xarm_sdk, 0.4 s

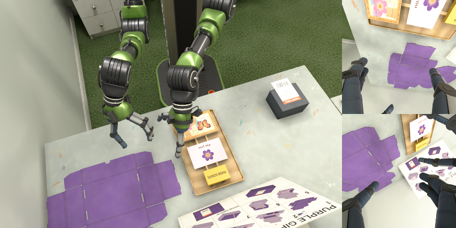R 748 -308 238, 59 31 -74, 2 91 41, 86, tips 0 -52 145, 12 51 146, -12 51 146. L 726 -198 176, 6 -37 -93, 98 22 -3, 126, tips 0 75 145, 12 -74 147, -12 -74 147. Base. Camera 1073 -186 974, -48 1 -88, 15 99 -8
right.set_servo_cartesian([747.7, -308.1, 238.1, 151.3, 32.3, 162.3])
right.set_gripper_position(578)
right.move_thumb(0.0, -52.0, 145.4)
right.move_index(11.5, 50.8, 146.4)
right.move_middle(-11.5, 50.8, 146.4)
left.set_servo_cartesian([726.3, -198.5, 176.4, -178.3, 21.9, 103.3])
left.set_gripper_position(850)
left.move_thumb(0.0, 75.2, 145.4)
left.move_index(11.5, -74.1, 146.5)
left.move_middle(-11.5, -74.1, 146.5)
base.move(0.0, 0.0, 0.0)

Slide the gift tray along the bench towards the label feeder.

right.set_servo_cartesian([747.8, -308.6, 194.0, 151.3, 32.3, 162.3])
right.set_gripper_position(580)
right.move_thumb(0.0, -52.5, 145.6)
right.move_index(11.5, 51.2, 146.3)
right.move_middle(-11.5, 51.2, 146.3)
left.set_servo_cartesian([725.7, -198.8, 131.5, -178.3, 21.9, 103.3])
